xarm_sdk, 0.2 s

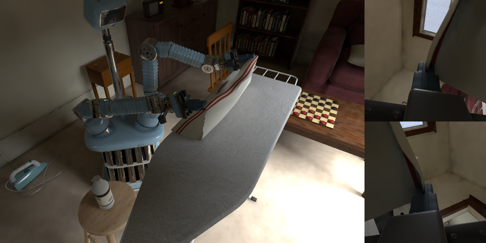R 620 351 1049, 67 66 35, -25 -24 94, 2. L 301 678 1048, 55 76 35, 21 28 -94, 2. Camera 1224 158 1521, -74 15 -65, 20 98 0
right.set_servo_cartesian([620.2, 350.9, 1049.4, 69.6, 0.0, 134.5])
right.set_gripper_position(17)
left.set_servo_cartesian([300.6, 677.9, 1048.0, -69.8, -0.1, -36.3])
left.set_gripper_position(18)

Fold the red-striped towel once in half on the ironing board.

right.set_servo_cartesian([629.6, 359.7, 1022.8, 71.5, 0.0, 134.5])
right.set_gripper_position(0)
left.set_servo_cartesian([312.4, 689.6, 1020.8, -71.9, 0.1, -36.3])
left.set_gripper_position(0)
